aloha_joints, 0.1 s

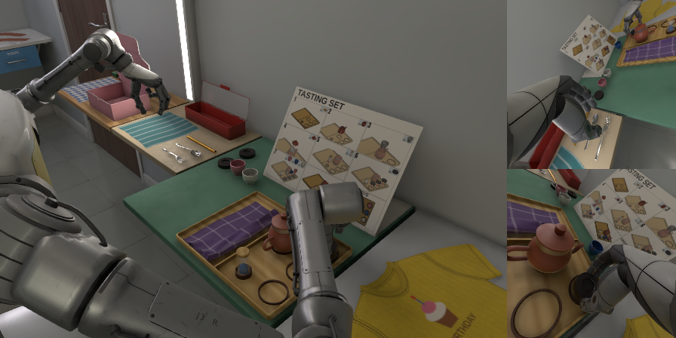R joints 46 49 -50 108 59 -58 11, 655 -147 43, 1 1 -100, 66 75 2, 51, tips 13 16 134, 26 84 135, 7 84 135, -11 47 60. L joints -4 69 29 128 88 -84 -3, 463 478 213, 2 -1 -100, -85 53 -2, 37, tips 14 -24 134, 25 -77 135, 7 -77 135, -11 -43 71. Torso joints 662. Base. Camera 144 -686 698, 43 74 -52, 86 -52 -2
[-0.072, 1.200, 0.507, 2.226, 1.541, -1.463, -0.046, 0.36, 0.014, -0.024, 0.134, 0.025, -0.077, 0.135, 0.007, -0.077, 0.135, -0.011, -0.043, 0.071, 0.795, 0.855, -0.874, 1.885, 1.032, -1.021, 0.200, 0.50, 0.013, 0.016, 0.134, 0.026, 0.084, 0.135, 0.007, 0.084, 0.135, -0.011, 0.047, 0.060, 0.662, 0.000, 0.000, 0.000]

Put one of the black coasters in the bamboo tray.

[-0.072, 1.200, 0.507, 2.226, 1.541, -1.463, -0.046, 0.36, 0.014, -0.023, 0.134, 0.025, -0.078, 0.135, 0.007, -0.077, 0.135, -0.011, -0.043, 0.072, 0.787, 0.852, -0.878, 1.879, 1.026, -1.013, 0.195, 0.35, 0.013, 0.025, 0.133, 0.025, 0.078, 0.134, 0.007, 0.079, 0.134, -0.011, 0.047, 0.060, 0.662, 0.000, 0.000, 0.001]
